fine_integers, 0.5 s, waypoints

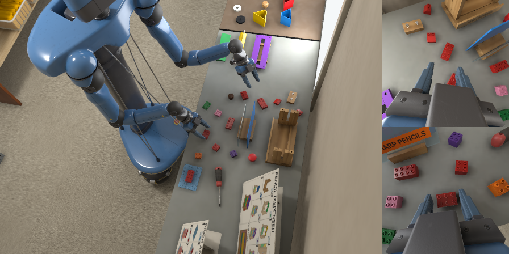R 481 1 40, 66 13 -74, 20 -98 0, 59. L 562 355 116, 60 -19 -78, -30 -95 0, 50. Base. Camera 1080 -596 1779, -35 30 -89, 81 57 -13
48072,137,4027,-28536,-2929,-10947,5947,56206,35498,11612,28348,-4342,10076,5019,0,0,0

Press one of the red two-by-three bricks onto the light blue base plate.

48569,182,2388,-28497,-3051,-10929,5950,56200,35492,11613,28347,-4343,10077,5019,24,9,6
